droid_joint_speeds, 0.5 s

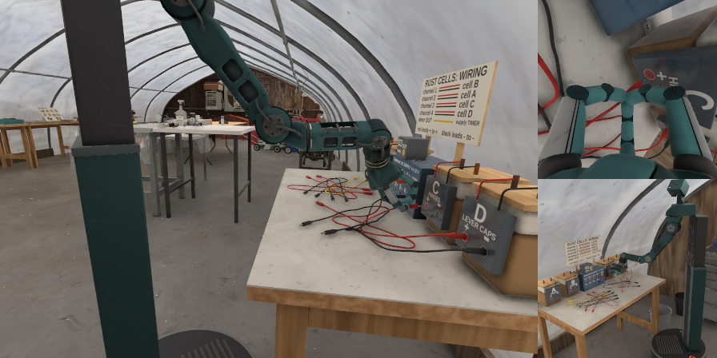R joints 32 30 63 26 -75 50, 594 -298 66, 46 -48 -75, -21 -88 43, 1, tips 0 -10 137, 5 3 134, -9 5 138. Torso joints 731. Base. Camera -135 -694 327, 52 81 -25, 84 -54 2

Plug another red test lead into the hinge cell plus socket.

[0.00, 0.13, -0.21, 0.01, 0.08, -0.04, 1.00, 0.000, 0.000, 0.000, 0.000, 0.000, 0.000, 0.000, 0.000, 0.000, 0.000, 0.000, 0.000, 0.000]
